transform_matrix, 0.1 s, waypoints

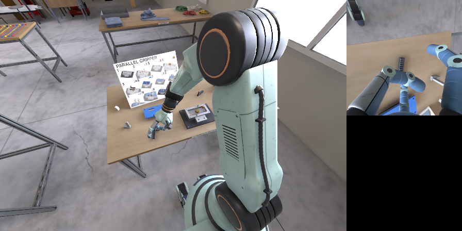R 349 173 83, -26 48 -84, 60 76 25, 77, tips 0 28 102, 49 28 147, -48 28 147. Base. Camera 41 187 658, 55 -19 -81, -32 -95 0
matrix: -0.756 0.601 -0.259 0.349 0.441 0.760 0.477 0.173 0.484 0.246 -0.840 0.083; gripper: 0.077; thumb: 0.000 0.028 0.102; index: 0.049 0.028 0.147; middle: -0.048 0.028 0.147
base: 0.000 0.000 0.000

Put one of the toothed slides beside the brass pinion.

matrix: -0.431 0.877 -0.213 0.351 0.673 0.470 0.571 0.190 0.600 0.103 -0.793 0.085; gripper: 0.078; index: 0.049 0.028 0.146; middle: -0.049 0.028 0.146
base: 0.000 0.001 0.000
